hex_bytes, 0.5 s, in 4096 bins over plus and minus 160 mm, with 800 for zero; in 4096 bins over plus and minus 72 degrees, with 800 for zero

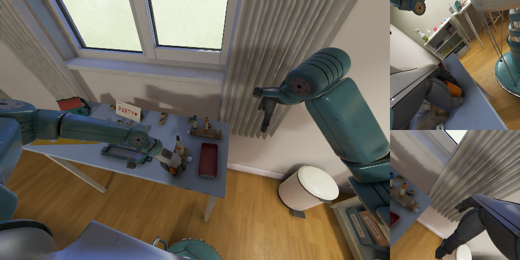R 238 301 345, 0 100 0, 29 0 96, 96, tips 15 -12 123, 21 106 124, 4 106 125. L -91 529 254, 0 100 -1, -99 0 16, 21, tips 15 -30 124, 24 -65 125, 6 -66 125. Base. Camera 548, 0 73 69, 100 0 0

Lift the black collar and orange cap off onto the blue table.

800800800800800800000800800800800800800800800800803800826800800800F0B800800800800800800800800800800800800
